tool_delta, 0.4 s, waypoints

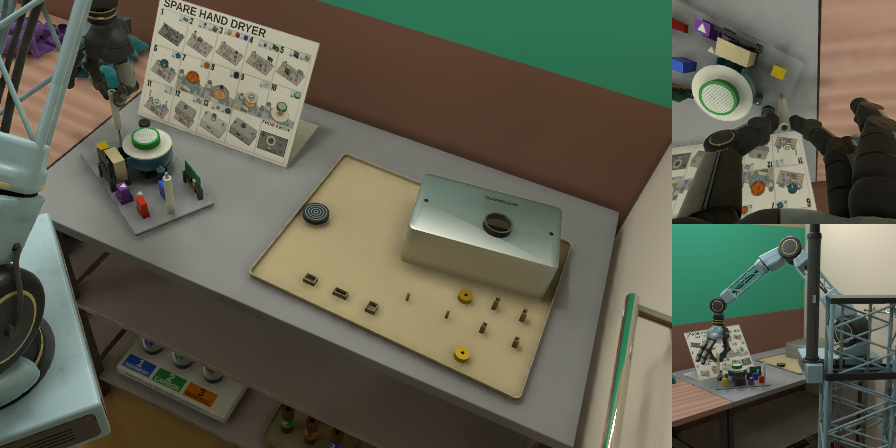R -394 826 1136, -4 100 2, -83 -5 55, 10, tips 0 -18 175, 30 95 176, 0 16 177, -30 98 176. Base. Camera 1823, 7 72 69, 100 -9 0

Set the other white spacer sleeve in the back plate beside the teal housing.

R499499534500500500490t500507498i500500500m500490496r500500500 B500500500
